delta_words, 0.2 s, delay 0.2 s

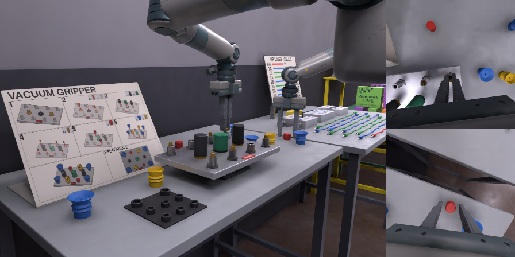R 412 318 1352, 0 100 0, 86 0 -50, 52. L 115 236 1120, 0 100 0, 68 0 74, 10. Base. Camera 340, 0 21 98, 100 0 0

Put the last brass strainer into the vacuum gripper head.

R down 1 tipaway 0 close 33 L down 1 tipaway 0 open 16 B500500500
